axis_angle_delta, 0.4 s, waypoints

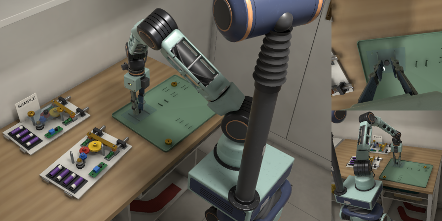R 546 -73 39, 0 0 -100, 13 -99 0, 27. Base. Camera -357 794 1068, 50 -58 -64, -75 -66 0

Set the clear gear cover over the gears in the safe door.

position: 0.0 0.0 0.0; rotation: -0.02 0.04 -1.00 0.1; gripper: 0.9
base: 0.0 0.0 0.0
